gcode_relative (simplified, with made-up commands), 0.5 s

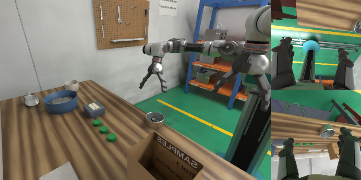R 518 -490 145, 41 20 -89, -30 95 8, 126, tips 0 -75 145, 23 74 147, 0 74 147, -23 74 147. L 553 -76 262, 0 0 -100, 0 -100 0, 126, tips 0 76 145, 23 -74 147, 0 -74 147, -23 -74 147. Base. Camera 1114 -1 481, -62 -66 -42, -73 68 1

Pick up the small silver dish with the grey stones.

T1 G91 G1 X52.9 Y83.1 Z-27.1 A-0.2 B-12.1 C11.0 S126.1
